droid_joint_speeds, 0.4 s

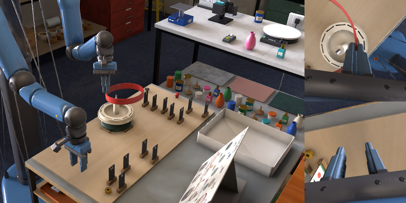R joints 4 29 66 0 -95 -94, 605 -249 83, 0 0 -100, -100 0 0, 40. L joints -15 2 126 9 -111 139, 442 83 206, 24 -22 -95, -86 -50 -10, 4. Torso joints 830. Base. Camera 1419 -960 1066, -48 69 -54, 80 60 6

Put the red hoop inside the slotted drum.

[0.00, 0.00, 0.00, 0.00, 0.00, 0.00, 0.57, -0.12, -0.25, -0.25, -0.03, 0.19, 0.08, 1.00, 0.000, 0.000, 0.000, 0.000]
